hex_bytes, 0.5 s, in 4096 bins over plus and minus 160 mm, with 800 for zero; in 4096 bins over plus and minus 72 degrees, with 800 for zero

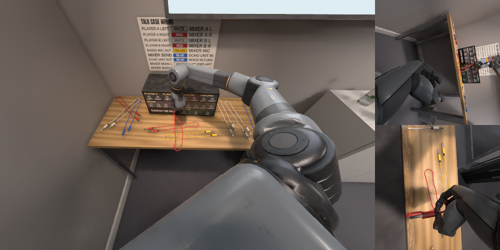R -81 525 558, -53 76 38, 50 64 -58, 0, tips 15 36 108, 24 51 110, 6 44 68, -13 42 60. L -142 703 -124, 70 -19 69, 54 -49 -68, 24, tips 16 -27 124, 25 -67 125, 6 -67 125, -14 -67 121. Base. Head -32 52. Camera 1489, 0 79 61, 100 0 0

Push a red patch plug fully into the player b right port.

8257E781B800800800FFF800800800800800800800800800800800800800800800800800800C05800800800800800800800800800800800800800800800800800
